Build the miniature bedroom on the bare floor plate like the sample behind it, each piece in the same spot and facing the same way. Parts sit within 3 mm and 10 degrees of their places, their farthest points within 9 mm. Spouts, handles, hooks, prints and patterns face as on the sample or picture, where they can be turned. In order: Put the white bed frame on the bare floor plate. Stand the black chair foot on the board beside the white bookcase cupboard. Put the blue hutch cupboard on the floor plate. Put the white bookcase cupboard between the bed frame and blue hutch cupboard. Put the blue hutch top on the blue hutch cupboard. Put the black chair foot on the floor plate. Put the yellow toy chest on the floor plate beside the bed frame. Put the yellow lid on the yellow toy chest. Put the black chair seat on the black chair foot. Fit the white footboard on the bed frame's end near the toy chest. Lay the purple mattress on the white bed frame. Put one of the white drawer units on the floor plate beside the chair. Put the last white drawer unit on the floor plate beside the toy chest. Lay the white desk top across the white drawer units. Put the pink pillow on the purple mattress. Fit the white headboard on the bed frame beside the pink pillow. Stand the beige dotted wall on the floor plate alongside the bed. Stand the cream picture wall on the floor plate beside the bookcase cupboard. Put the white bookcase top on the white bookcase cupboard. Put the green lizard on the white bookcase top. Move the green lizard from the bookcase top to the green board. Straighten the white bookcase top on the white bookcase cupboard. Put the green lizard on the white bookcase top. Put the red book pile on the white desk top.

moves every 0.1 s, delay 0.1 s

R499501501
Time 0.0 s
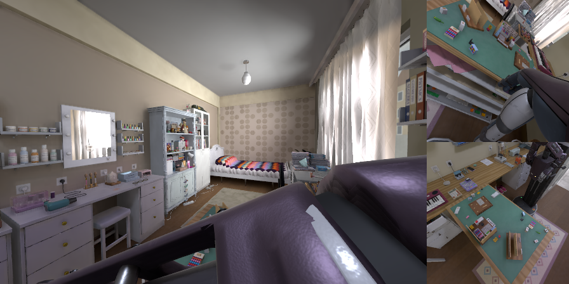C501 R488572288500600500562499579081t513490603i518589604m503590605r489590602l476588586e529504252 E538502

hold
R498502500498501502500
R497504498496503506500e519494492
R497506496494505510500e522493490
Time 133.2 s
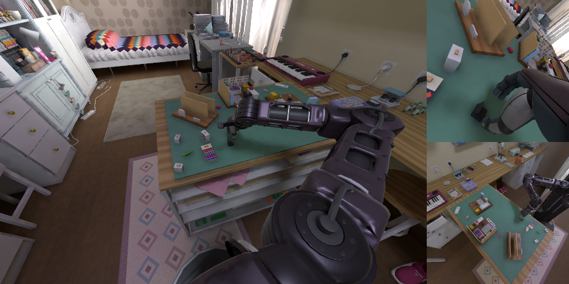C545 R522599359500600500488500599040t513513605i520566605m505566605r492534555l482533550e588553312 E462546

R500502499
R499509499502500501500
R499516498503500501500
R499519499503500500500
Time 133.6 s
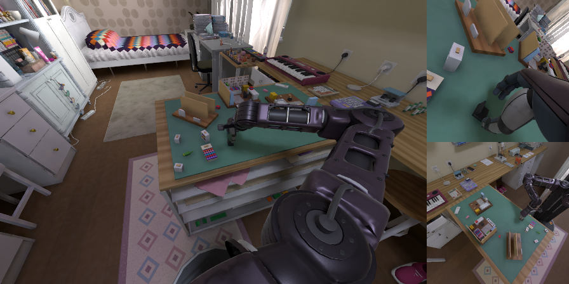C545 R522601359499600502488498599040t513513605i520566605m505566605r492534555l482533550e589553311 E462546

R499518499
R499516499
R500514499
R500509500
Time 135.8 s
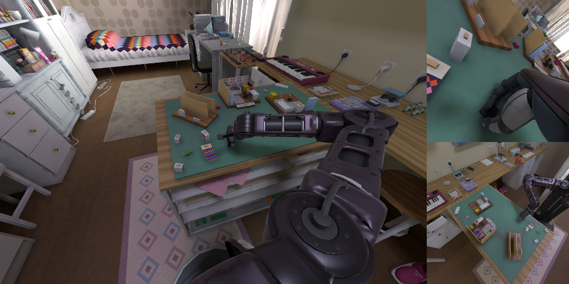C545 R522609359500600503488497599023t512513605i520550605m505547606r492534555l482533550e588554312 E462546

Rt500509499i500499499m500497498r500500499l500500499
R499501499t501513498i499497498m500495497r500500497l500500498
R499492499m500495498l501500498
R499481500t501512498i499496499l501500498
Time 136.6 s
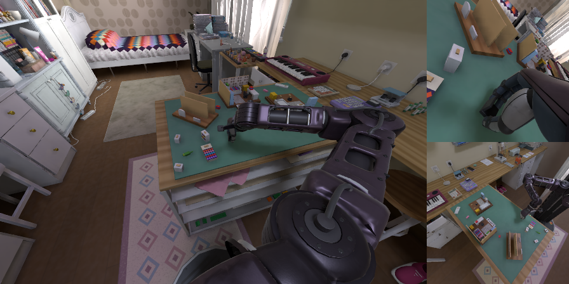C545 R522596359500600504488496599020t513515604i520549605m505547606r492534551l482534547e589552311 E462546

R499488500r500500498l500500498
R499496499
hold
hold
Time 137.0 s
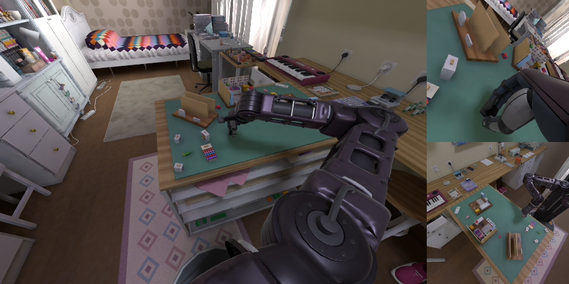C545 R522592359500600503488497599020t513515604i519549605m505547606r492534549l482534545e589552311 E462546

Rr500501499l500501499
B499496501
B497491504
B494484506
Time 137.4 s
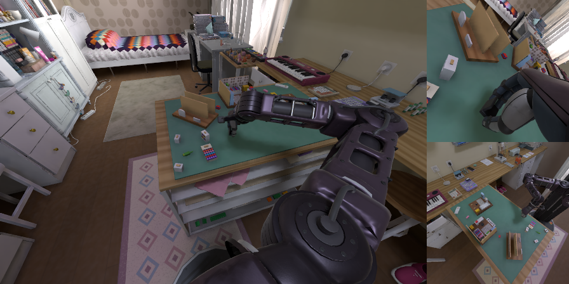C545 R522592359500600504488496599020t513515604i519549605m505547606r492535548l482534544e589552311 E462546

Rt500511499i500496499r500501499 B491478508
B489471511
B488465514
R500501500 B486460516
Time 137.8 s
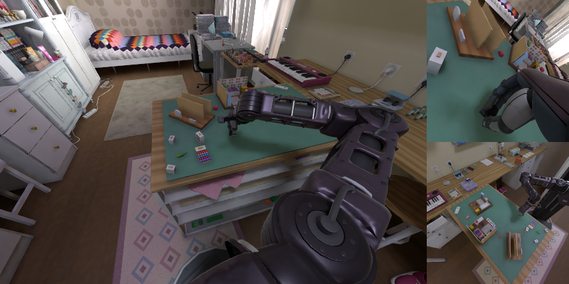C545 R522592359500600504488496599020t512515605i520549605m505547606r492535548l482535544e588552310 E462546

B484456517
B482451519
B481447520
B480443522
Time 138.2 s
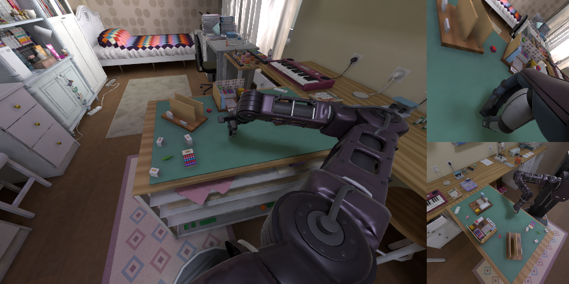C545 R522592359500600503488497599020t512515605i520549605m505547606r492536548l482535544e587552310 E462546

B479440523
B478438524
R489501501500499499500 B478437524
R490501501 B478437524
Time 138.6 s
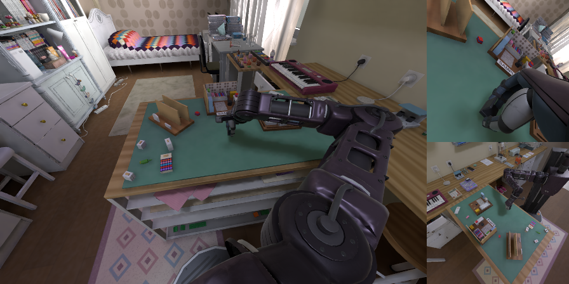C545 R518592359499600504487496599020t512515605i520549605m505547606r492536548l482535544e583552314 E462546

R497501500500500500500 B478437524
B478437524
B478437525
B479440523
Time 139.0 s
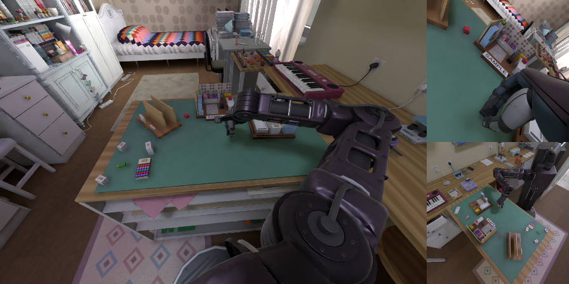C546 R518592357499600503487497599020t512515605i520549605m505547606r492536548l482535544e580551307 E462546

B480443522
R497501501 B481447520
B482451519
B484455518
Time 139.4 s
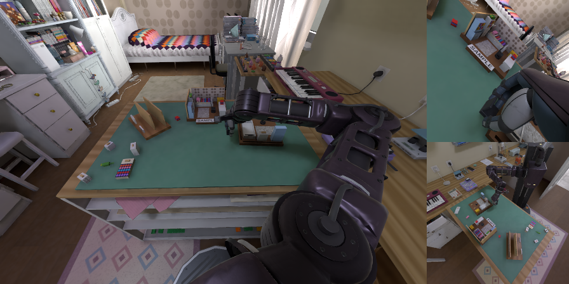C545 R518591359499600504487496599020t512515605i520549605m505547606r492536548l482535544e581551313 E462546

B486460516
B488465513
B490471511
B491477509
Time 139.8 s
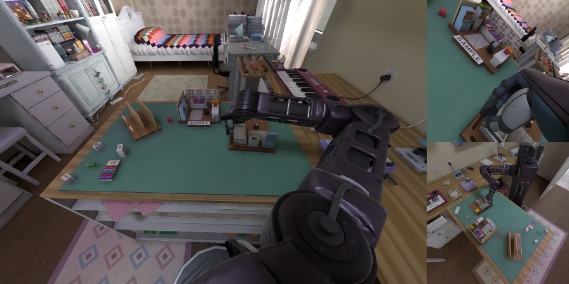C545 R518591359499600504487496599020t512515605i520549605m505547606r492536548l482535544e582551313 E462546

B493483507
B497490504
hold
hold
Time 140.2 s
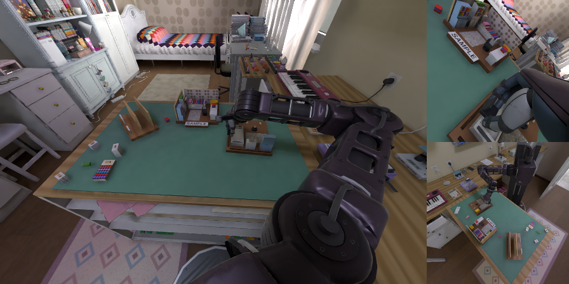C545 R520591359499600504487496599020t512515605i520549605m505547606r492536548l482535544e587551312 E462546

hold
hold
hold
R502500502500496500500
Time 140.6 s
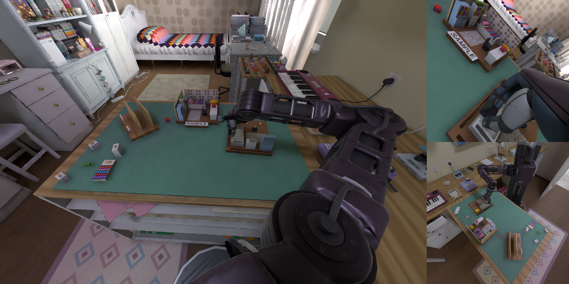C545 R521591359499600504487496599020t512515605i520549605m505547606r492536548l482535544e587551311 E462546

R505500504500491500500
R508500506500486499500
R509500508500483499500
R510500509499482500500
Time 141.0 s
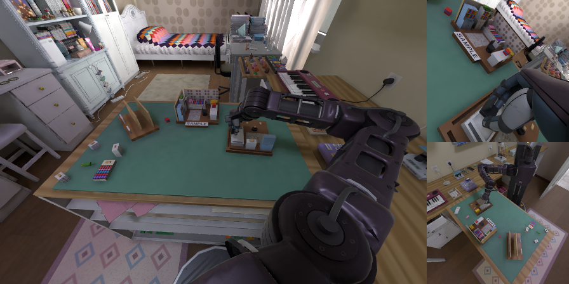C545 R524591361499600504469496595020t512515605i520549605m505547606r492536548l482535544e591550307 E462546

R511500509500482500500
R511500508500482500500
R511500508500482499500
R511500509500482499500
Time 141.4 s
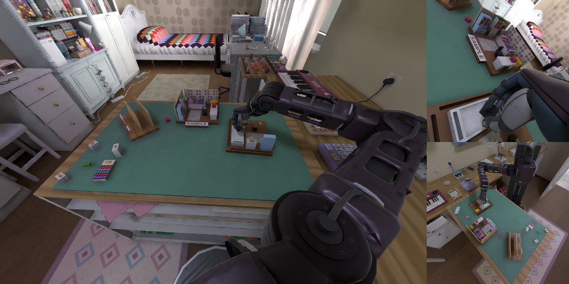C545 R529591365499600503448497585020t512515605i520549605m505547606r492536548l482535544e594550303 E462546

R512500509500481499500
R512500508501481500500
R511500508501481500500
R511500508500481499500
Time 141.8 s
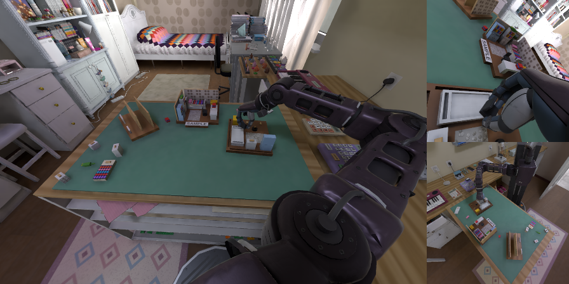C545 R535591368498600503427497568020t512515605i520549605m505547606r492536548l482535544e595549301 E462546

R510500509500481499500
R511500509501481499500
R511501508501482499500
R511501508501482499500
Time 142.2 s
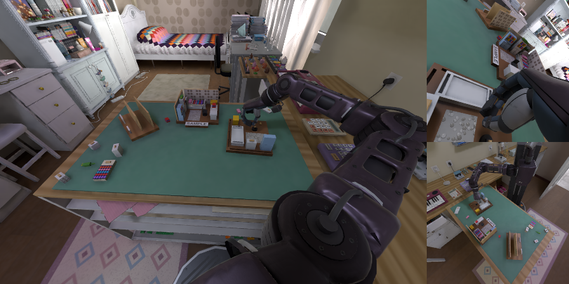C545 R540591372499600503411497545020t512515605i520549605m505547606r492536548l482535544e593550304 E462546

R511502509501481499500
R511503509501481499500
R510504508500482500500
R510506507500482500500
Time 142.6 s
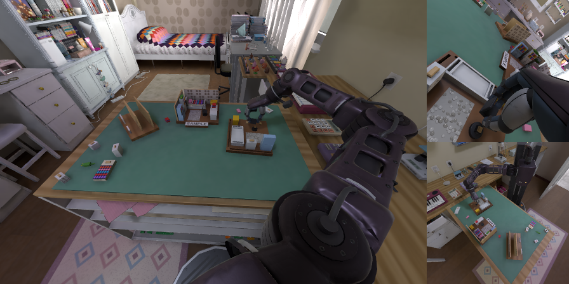C545 R545592376498600504402498520020t512515605i520549605m505547606r492536548l482535544e590550309 E462546

R508509506501484499500
R505514504501489499500
R502517502500494499500
R500511501
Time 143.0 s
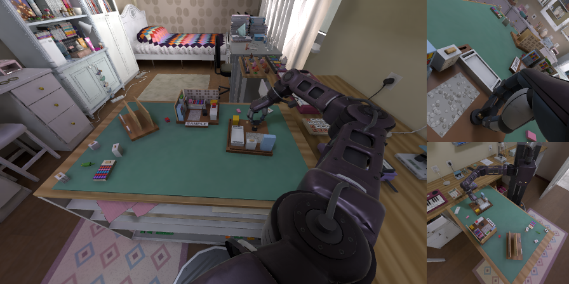C545 R549597378498600504400498499020t512515605i520549605m505547606r492536548l482535544e584552315 E462546

hold
R498501500500500500500
hold
R499500500
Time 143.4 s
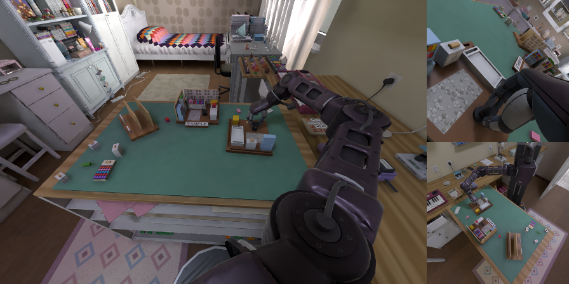C545 R549598378498600504400498498020t512515605i520549605m505547606r492536548l482535544e584552315 E462546

hold
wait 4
R498502499500499499500
R498504499
R498504500500499499500
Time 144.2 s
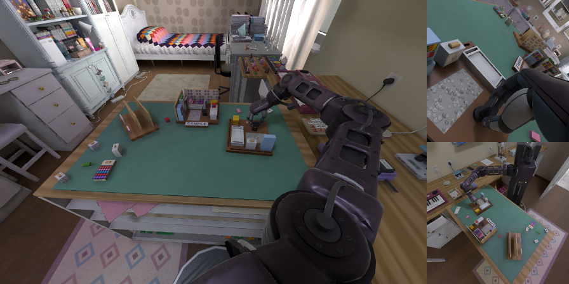C545 R549598378498600504400498498020t512515605i520549605m505547606r492536548l482535544e584552315 E462546

R498504500
hold
R499503499
R499503499
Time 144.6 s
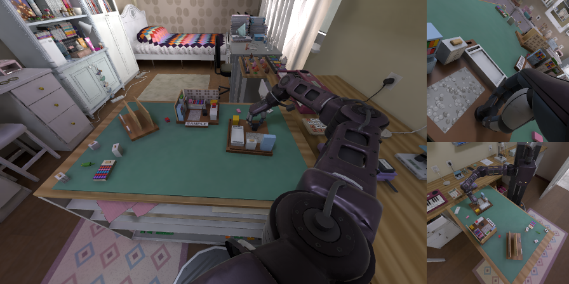C545 R549600378499600504400499497020t512515605i520549605m505547606r492536548l482535544e584552315 E462546

R499503500
hold
hold
hold
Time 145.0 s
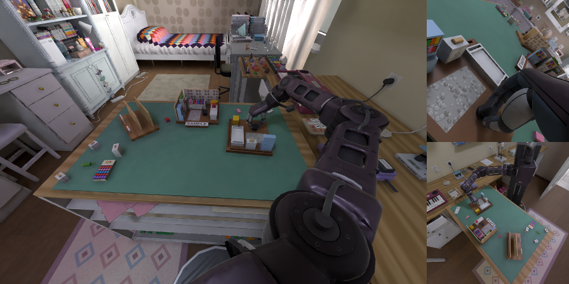C545 R549601378499600504400499497020t512515605i520549605m505547606r492536548l482535544e584552315 E462546

Rt502517496i498493497m500491495
Rt503524494i498489496m499488494
R498501500t503524493
R498502500
R498504499501501500500t501524493m501488493l500501499
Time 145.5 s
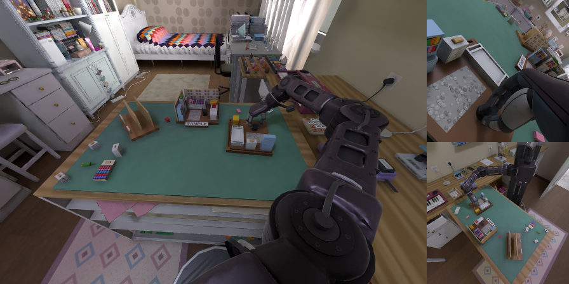C545 R549601378499600504400499497019t513516605i520549605m503546606r492536548l482535544e584552315 E462546

R498505499
R499505499501501499500
hold
hold
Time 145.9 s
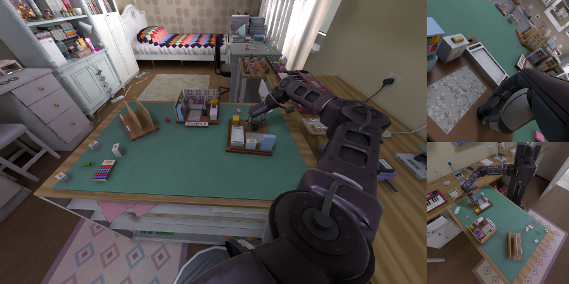C545 R549602378499600506400499498019t513515604i520548605m503545605r492536547l482535543e584552315 E462546

R499503500t501519496i498493497m501491496
R499502500t500506499i499497499m501497499
Rt500499500i500501500m500501500
R499501499t500497500i501503500m499503500
R499500499t500495500i501505500m499505500
R499498500t500487499i500519500m499523499r500500501l500498502
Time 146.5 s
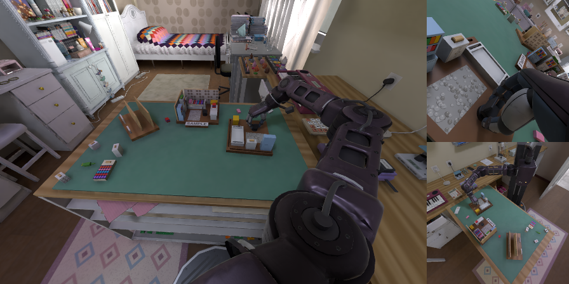C545 R549602378500600505400500499023t513513605i520550605m503547605r492536547l482536543e585552315 E462546

R498492500t500493500i500519500m501521500r500499505l501497503
R498487500t500501500i499514500m502515500r500500504l500499503
R499491499i499504500r500499503l500500502
Rr500500502l500500502
